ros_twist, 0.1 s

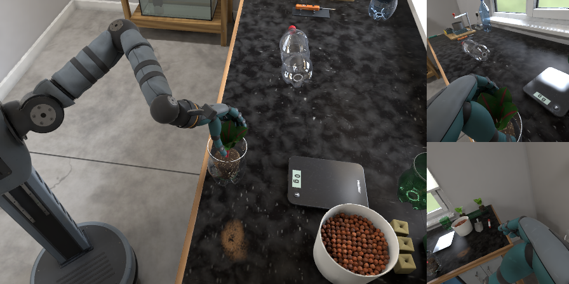R 394 -70 357, -10 84 -54, 98 17 9, 96, tips 15 -12 123, 21 106 124, 4 106 125, -13 107 122, -28 104 102. L 336 557 182, 42 26 -87, 42 -91 -8, 85, tips 15 3 124, 21 -97 125, 4 -97 125, -12 -97 122, -28 -97 106. Camera 767 203 849, -52 36 -78, 58 81 -2

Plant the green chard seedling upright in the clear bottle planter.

right_twist: {linear: {x: 0.000, y: 0.000, z: 0.000}, angular: {x: 0.00, y: 0.00, z: 0.00}}
right_gripper: {position: 0.096}
right_thumb: {thumb_x: 0.000, thumb_y: 0.000, thumb_z: 0.000}
right_index: {index_x: 0.000, index_y: 0.000, index_z: 0.000}
right_middle: {middle_x: 0.000, middle_y: 0.000, middle_z: 0.000}
right_ring: {ring_x: 0.000, ring_y: 0.000, ring_z: 0.000}
right_little: {little_x: 0.000, little_y: 0.000, little_z: 0.000}
left_twist: {linear: {x: -0.001, y: -0.004, z: 0.125}, angular: {x: 0.00, y: 0.00, z: 0.00}}
left_gripper: {position: 0.096}
left_thumb: {thumb_x: 0.000, thumb_y: 0.000, thumb_z: 0.000}
left_index: {index_x: 0.000, index_y: 0.000, index_z: 0.000}
left_middle: {middle_x: 0.000, middle_y: 0.000, middle_z: 0.000}
left_ring: {ring_x: 0.000, ring_y: -0.020, ring_z: 0.001}
left_little: {little_x: -0.003, little_y: -0.022, little_z: -0.012}
